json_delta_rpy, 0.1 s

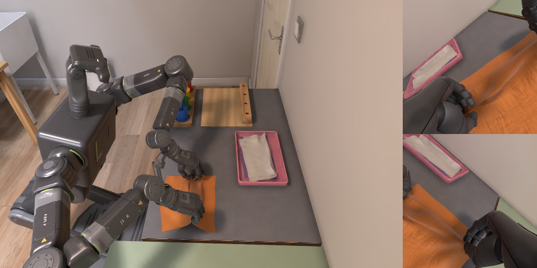R 496 -212 61, 1 6 -100, 97 23 2, 0, tips 15 46 121, 21 59 125, 4 57 124, -13 54 122, -27 56 109. L 462 -26 14, 1 -3 -100, -99 -11 -1, 13, tips 16 -39 120, 21 -64 124, 4 -70 124, -12 -68 122, -28 -70 109. Base. Camera 633 -726 891, -12 73 -67, 99 14 -4

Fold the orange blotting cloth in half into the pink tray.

{"left": {"position": {"x": 0.6, "y": 0.1, "z": 0.0}, "grip": 0.21, "thumb": {"thumb_x": -0.6, "thumb_y": 4.2, "thumb_z": 1.0}, "index": {"index_x": 0.0, "index_y": -2.8, "index_z": 0.8}, "ring": {"ring_x": 0.0, "ring_y": -1.9, "ring_z": 0.0}, "little": {"little_x": -0.1, "little_y": -1.8, "little_z": 0.0}}}
